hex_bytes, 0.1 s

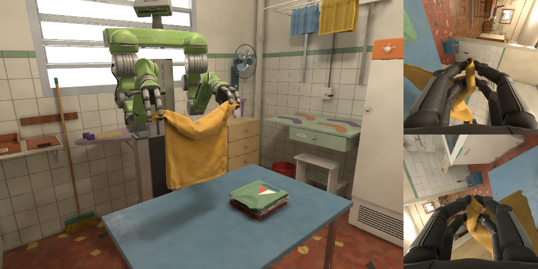R -159 148 813, 23 57 -79, -11 82 56, 0, tips 19 -3 147, 18 12 148, -18 11 146, -18 -5 147. L 129 149 1029, 36 34 -87, 21 -94 -28, 0, tips 19 8 147, 18 -7 148, -18 -8 148, -18 8 149. Base. Camera 599, -1 26 97, 100 2 0

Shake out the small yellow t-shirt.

7AA8207E57FE7F87F8FFF80080080080080080080080080080080080085A7F87D0800800800FFF80080080080080080080080080080080080081B7B77F8
